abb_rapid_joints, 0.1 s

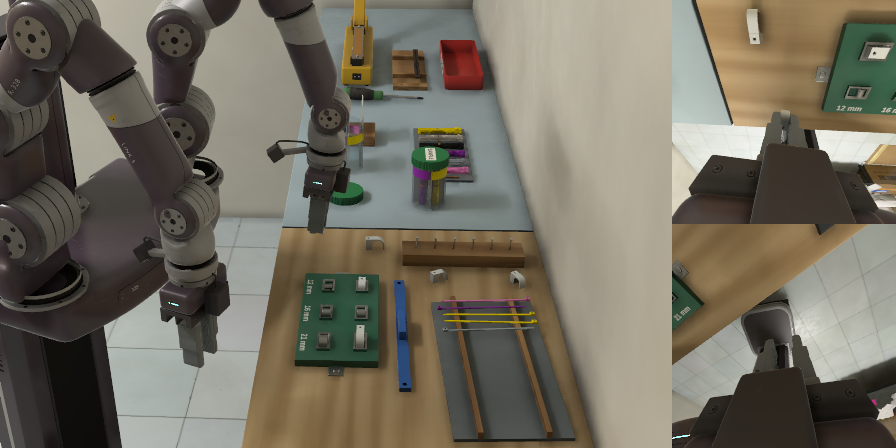R joints -5 -6 33 125 0 28 5, 306 -167 118, 1 0 -100, 0 -100 0, 24. L joints 25 3 34 124 -4 26 -7, 264 290 77, -12 -2 -99, 24 -97 -1, 12. Torso joints 656. Base. Camera 930 -1055 920, -37 79 -49, 91 42 0
T_ROB_R: MoveAbsJ [-4.9,-6.0,32.8,124.8,0.4,28.0,4.5], vmax, fine, tool0;
T_ROB_R: g_MoveTo 24.4;
T_ROB_L: MoveAbsJ [24.6,3.5,33.5,124.0,-4.1,25.9,-7.0], vmax, fine, tool0;
T_ROB_L: g_MoveTo 11.5;
Set_torso [655.9];
Set_base [0.0,0.0,0.0];

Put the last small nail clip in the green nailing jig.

T_ROB_R: MoveAbsJ [-4.8,-6.0,32.9,124.8,0.5,28.0,4.4], vmax, fine, tool0;
T_ROB_L: MoveAbsJ [14.4,4.4,33.2,123.1,-7.2,25.5,-19.7], vmax, fine, tool0;
T_ROB_L: g_MoveTo 0.0;
Set_base [-0.2,0.1,0.0];
